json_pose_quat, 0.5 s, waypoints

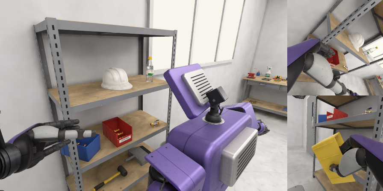R 380 -243 667, 1 75 -66, 72 45 53, 0, tips 26 67 217, 36 93 219, 7 90 218, -22 87 212, -48 92 191. L 363 540 1363, -5 -98 -17, -97 1 24, 168, tips 26 19 216, 37 -183 218, 7 -183 219, -22 -184 213, -49 -181 180. Camera -217 701 1701, 71 -62 -33, -65 -76 1
{"right": {"position": [0.380, -0.243, 0.667], "rotation": [0.158, -0.358, -0.837, -0.382], "gripper": 0.000, "thumb": [0.026, 0.067, 0.217], "index": [0.036, 0.093, 0.219], "middle": [0.007, 0.090, 0.218], "ring": [-0.022, 0.087, 0.212], "little": [-0.048, 0.092, 0.191]}, "left": {"position": [0.363, 0.540, 1.363], "rotation": [0.518, 0.592, -0.484, 0.384], "gripper": 0.168, "thumb": [0.026, 0.019, 0.216], "index": [0.037, -0.183, 0.218], "middle": [0.007, -0.183, 0.219], "ring": [-0.022, -0.184, 0.213], "little": [-0.049, -0.181, 0.180]}}

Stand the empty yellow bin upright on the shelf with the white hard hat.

{"right": {"position": [0.379, -0.133, 0.682], "rotation": [0.049, -0.320, -0.873, -0.364], "thumb": [0.029, 0.088, 0.209], "index": [0.036, 0.081, 0.214], "middle": [0.007, 0.087, 0.216], "ring": [-0.022, 0.086, 0.211]}, "left": {"rotation": [0.518, 0.591, -0.484, 0.384], "index": [0.037, -0.182, 0.218]}}
